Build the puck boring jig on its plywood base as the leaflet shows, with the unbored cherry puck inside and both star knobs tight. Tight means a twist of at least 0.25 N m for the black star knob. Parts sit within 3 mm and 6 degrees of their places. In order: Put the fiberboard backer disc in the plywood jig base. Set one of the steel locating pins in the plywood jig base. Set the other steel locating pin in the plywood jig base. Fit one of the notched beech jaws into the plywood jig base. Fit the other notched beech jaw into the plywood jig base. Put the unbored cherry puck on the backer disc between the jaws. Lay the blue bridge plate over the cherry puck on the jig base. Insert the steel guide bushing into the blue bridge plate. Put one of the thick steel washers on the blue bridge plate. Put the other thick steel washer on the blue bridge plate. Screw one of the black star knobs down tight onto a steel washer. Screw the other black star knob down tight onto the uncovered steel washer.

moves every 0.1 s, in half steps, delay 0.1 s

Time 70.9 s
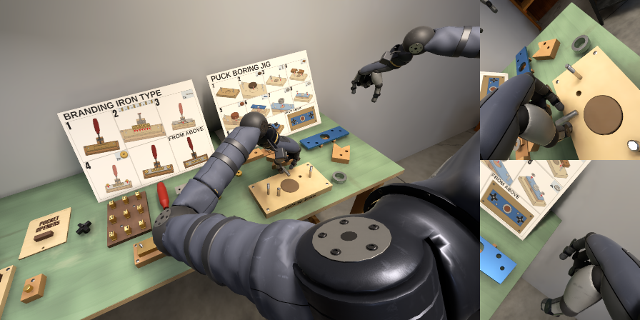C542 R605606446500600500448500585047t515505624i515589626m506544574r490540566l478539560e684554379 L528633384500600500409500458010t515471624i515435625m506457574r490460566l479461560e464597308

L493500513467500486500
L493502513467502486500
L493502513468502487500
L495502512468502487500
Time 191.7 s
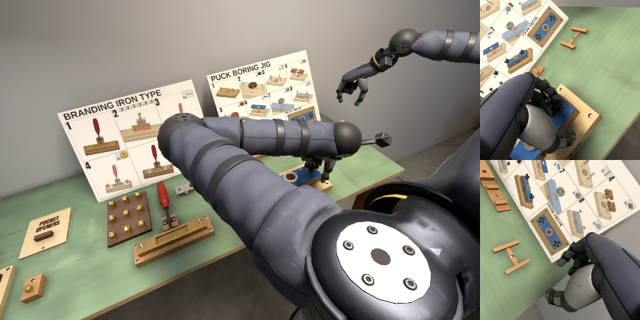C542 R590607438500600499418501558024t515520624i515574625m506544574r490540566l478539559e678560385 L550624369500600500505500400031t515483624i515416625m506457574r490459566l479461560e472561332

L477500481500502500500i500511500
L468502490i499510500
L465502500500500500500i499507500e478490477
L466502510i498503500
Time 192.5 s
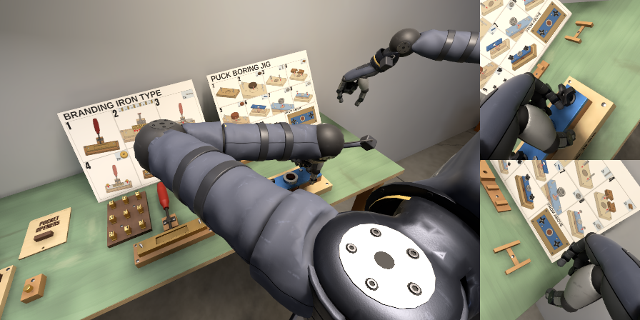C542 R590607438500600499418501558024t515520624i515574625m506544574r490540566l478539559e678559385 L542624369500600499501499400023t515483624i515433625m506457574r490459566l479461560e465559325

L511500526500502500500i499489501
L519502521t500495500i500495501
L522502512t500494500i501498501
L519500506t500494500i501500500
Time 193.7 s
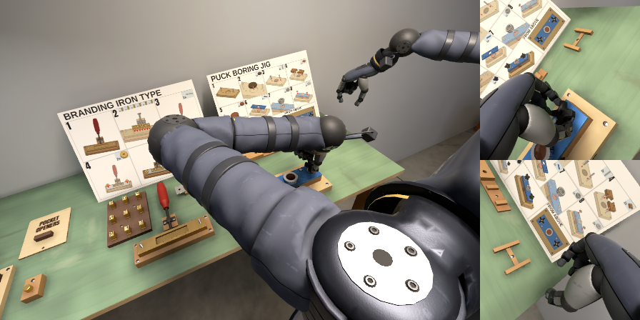C542 R590607438500600499418501558024t515520624i515574625m506544574r490540566l478539559e678559384 L546624376500600499501499400015t516471624i515425625m506457574r490459566l479461560e469559329

Lt500496500
L499500504
L499500504t499495499
Lt499494499
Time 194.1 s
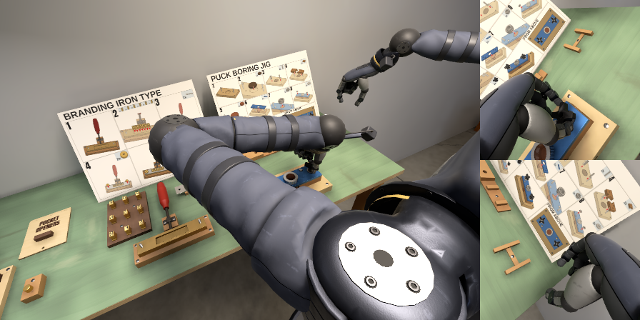C542 R590607438500600499418501558024t515520624i515574625m506544574r490540566l478539559e678559384 L546624377500600499500499400014t516470625i515425625m506457574r490459566l479461560e469560329

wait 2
Lt498494499
hold
Lt498494499
Lt498496499i500501500
Lt500481493i502517497m500500499r500500498l500499498
Lt502467485i504532490m500500497r500500497l500500497
Lt504459477i505538484l501500497
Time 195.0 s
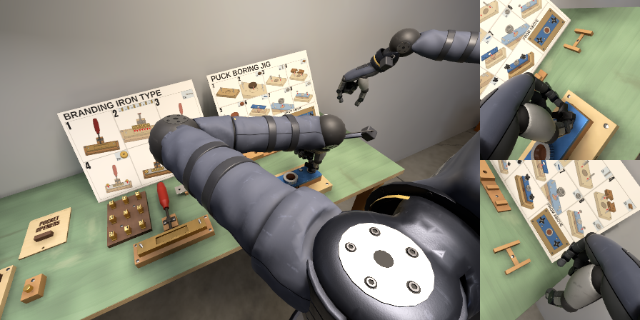C542 R590607438500600499418501558024t515520624i515574625m506544574r490540566l478539559e678559385 L546624377500600499500499400007t517466625i516431625m507457573r490459565l479461559e469560329

L499498504501508499500t505460477i505529487m500500497r500500497l501500497e496488496
L500498506501534499500t505459477i504530486m500500497r500500497
L500498506500558500500t505460478m500500497l500500498
L500498506500572500500m500500497r499500497l500500498
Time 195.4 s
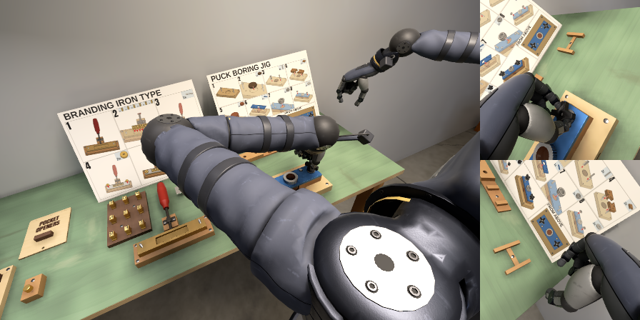C542 R589606438500600499418501558024t515520624i515574625m506544574r490540566l478539559e678560385 L545624376500600499484499401003t516464624i516435624m507457569r491460561l479461556e467558327

L502500504501578499500i504530486m500500497l500500498e478466474
L503500503501574499500
L506500503500568497500m500500497r500499497l500499498e503448497
L503498503500564497500
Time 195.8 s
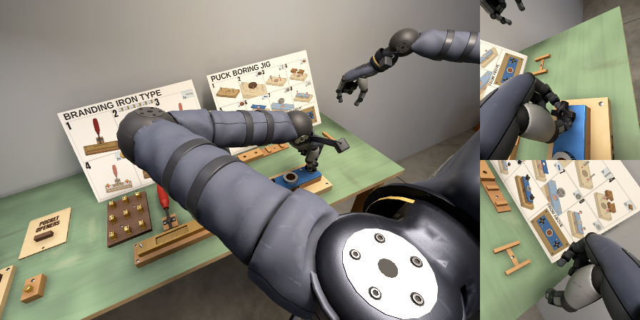C542 R589606438500600499418501558024t515520624i515574625m506544574r490540566l478539559e678560385 L545625377499600499436499423003t518464624i515435624m507456566r490460559l479461553e463551322

L506498503501560499500
L506498503501558499500m500499498r500499499l500499499e497540503
L507498501500560497500
L507498498500560497500
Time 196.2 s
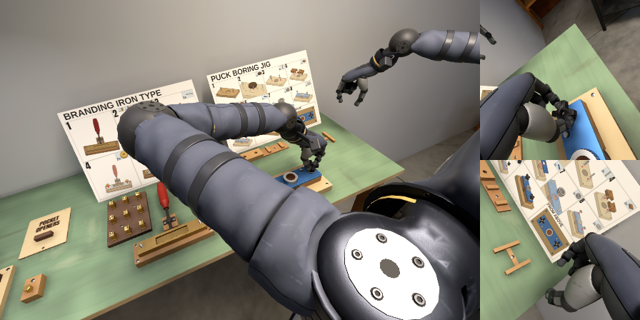C542 R589607438500600499418501558024t515520624i515574625m506544574r490540566l478539559e678560385 L544624377499600500410499457003t522463624i515435624m507456563r490459557l478459552e463549323

L508498497499562499500t498460478i506532485m500499500r500499499l500499499
L510498495500562500500
L508498494499562499500
L508500491499562499500t494460478i506533484r499499500e534522531
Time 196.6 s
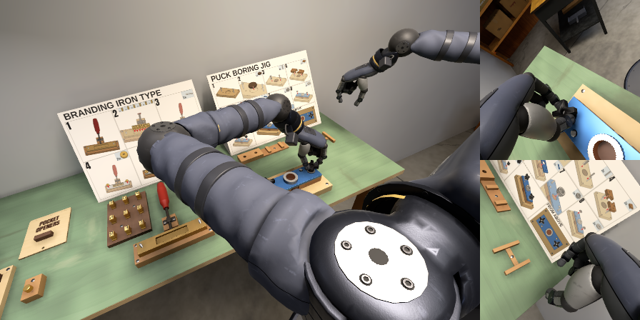C542 R589607438500600499418501558024t515520624i515574625m506544574r490540566l478539559e678560385 L544624378499600500400499500002t524462624i515435624m507455563r490458556l478458551e465560325

L508500491499562499500e538514533
L508498488499558499500e538510533
L508498488497542500500t492461478i507535483
L507498487499530501500
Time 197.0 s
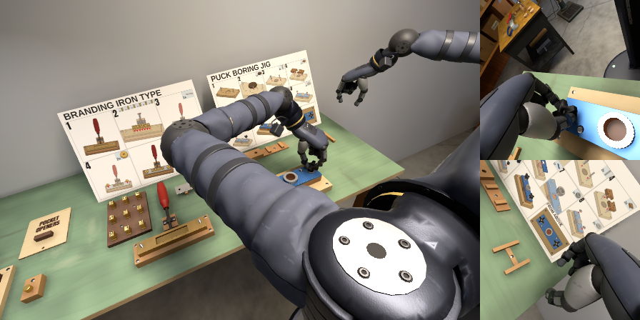C542 R589607438500600499418501558024t515520624i515574625m506544574r490540566l478539559e678559384 L545624379501600501408500538001t526461624i515434624m507455563r489457556l478458551e472564332

L505498486499526501500t490461478
L504498487497526500500
L504500487497526500500t489461478i507535483
L504500487497524500500
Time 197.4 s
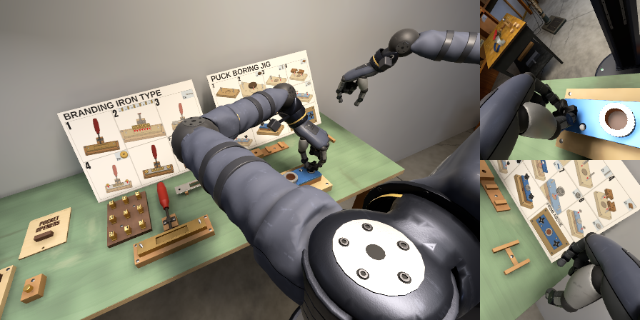C542 R590607439500600499418501558024t515520624i515574625m506544574r490540566l478539559e678560384 L545624379500600500415500552001t526461624i515434624m507455563r489457556l478458551e476565335

L502498486499524501500t487461477i506536482
L501498496500498500500
hold
L500498494t486461477
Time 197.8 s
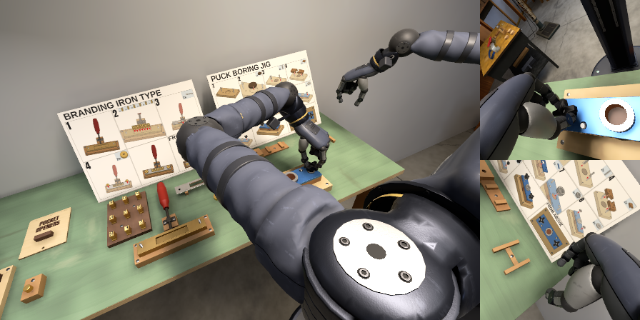C542 R590607438500600499418501558024t515520624i515574625m506544574r490540566l478539559e678560385 L545624379500600500416500554001t525461624i515434624m507455563r489457556l478458551e478565336

hold
Lt487461477i507538481
L501498496500502500500t490467482i506532486
L501498496500490500500t494487496i502513497
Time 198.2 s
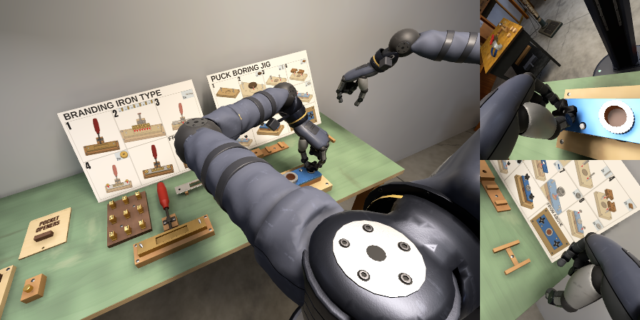C542 R589607438500600499418501558024t515520624i515574625m506544574r490540566l478539559e678560385 L545624379500600500416500554001t525461624i515434624m507455563r489457556l478458551e477566335

L503496497499474501500t500501500i500499500
L503496497499466501500t500502500i500498500e480488487
L501496499500466500500t501502499i500497500
L501494499500478500500t500502499i500496500
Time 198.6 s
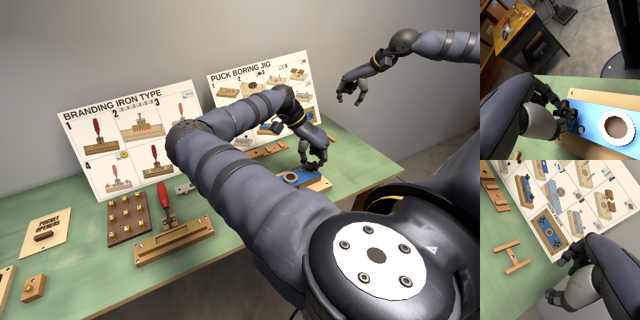C542 R589607438500600499418501558024t515520624i515574625m506544574r490540566l478539559e678560385 L545624379500600500407500537006t525465625i515432625m507455563r489457556l478458551e474565333

Lt496515499i500491500m500501505r500500503l500501501
Lt492517499i500493500m500502507r500500504l501502505
L500498500500500500500t491514500i500497501m500502507r501504505l501502504
Lt494505500i500503500m500500506r500502506l501502506
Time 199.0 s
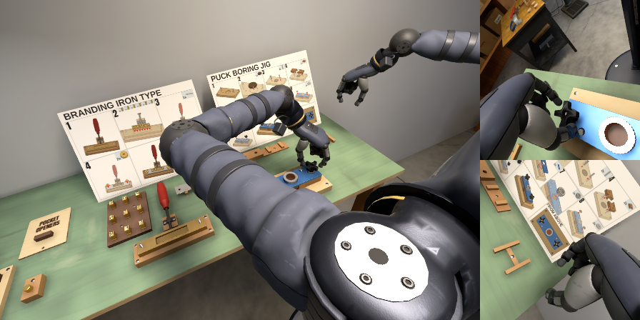C542 R590607438500600499418501558024t515520624i515574625m506544574r490540566l478539559e678560384 L545623378500600500405500530023t520479624i515424625m507456568r489457559l478460553e472564331

Lt497499500i500503500m500500504r500500503
Lt499498500i500502500m500500503r500499503l500500504
L500488500r500500502l500500502
L499472499t500504500i500496500r500501503
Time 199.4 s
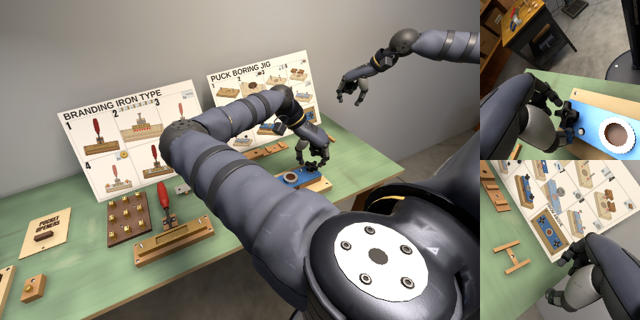C542 R589607438500600499418501558024t515520624i515574625m506544574r490540566l478539559e678560385 L545623378500600500405500530023t515480624i515426625m507457573r490459564l478461558e472564331

L487456488t500511500i500489500r500501501
L472448471r500500501
L453448454e452468455
L440456441e444472440
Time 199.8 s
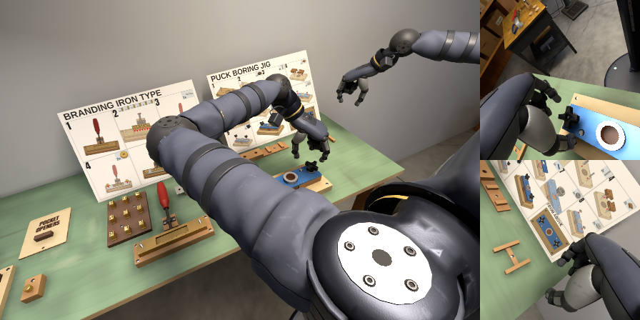C542 R590607438500600499418501558024t515520624i515574625m506544574r490540566l478539559e678560385 L541613375500600500405500530037t515489624i515417625m507457574r490460566l478461559e468560328

L431464436e442478430
L430470432e446482426
L428472433
L430474432
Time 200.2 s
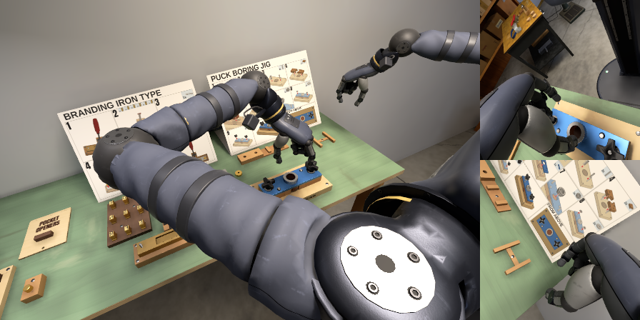C542 R589607438500600499418501558024t515520624i515574625m506544574r490540566l478539559e678560385 L526606361500600501405500530040t515491624i515416625m507457574r490459566l478461559e456554313

L430474432
L428474433e465488411
L428476433
L431476433
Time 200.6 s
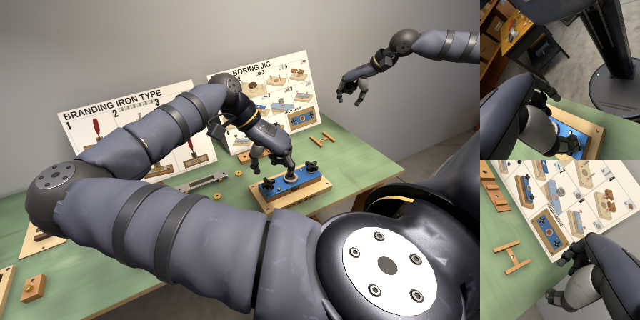C542 R589607438500600499418501558024t515520624i515574625m506544574r490540566l478539559e678560385 L511600346500600501405500530040t515491624i515416625m507457574r490459566l478461559e447553294

L437476439
L443480447
L457486461
L472490474
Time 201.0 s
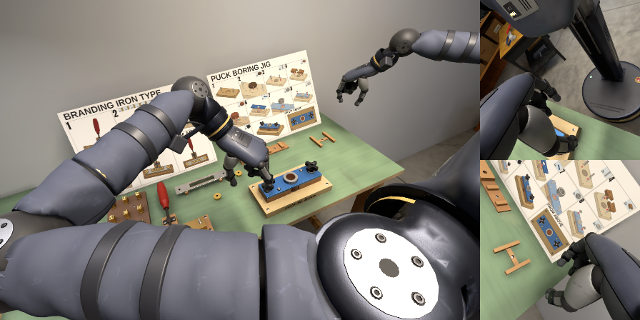C542 R589607438500600499418501558024t515520624i515574625m506544574r490540566l478539559e678560385 L498595333500600501405500530040t515491624i515416625m507457574r490459566l478461559e443553276

L485494486
hold
hold
hold
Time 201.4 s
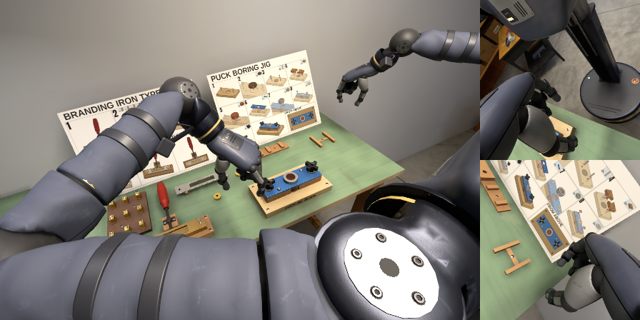C542 R590607438500600499418501558024t515520624i515574625m506544574r490540566l478539559e678560385 L495594331500600500405500530040t515491624i515416625m507457574r490459566l478461559e442553271

hold
hold
hold
hold
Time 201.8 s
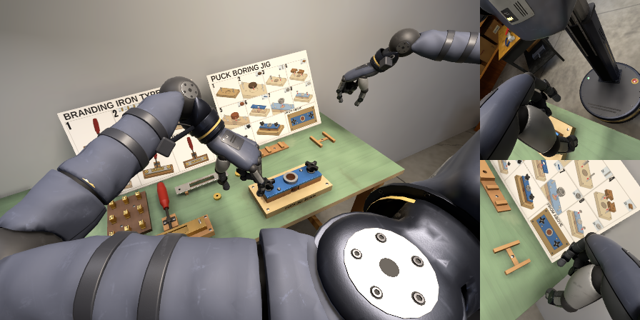C542 R589607438500600499418501558024t515520624i515574625m506544574r490540566l478539559e678560385 L495594331500600500405500530040t515491624i515416625m507457574r490459566l478461559e442553271

hold
hold
hold
hold
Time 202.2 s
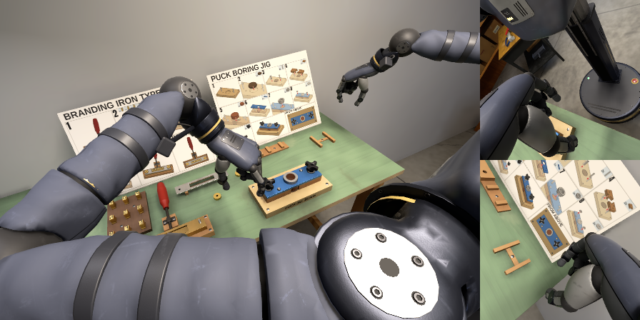C542 R589607438500600499418501558024t515520624i515574625m506544574r490540566l478539559e678560385 L495594331500600500405500530040t515491624i515416625m507457574r490459566l478461559e442553271

done
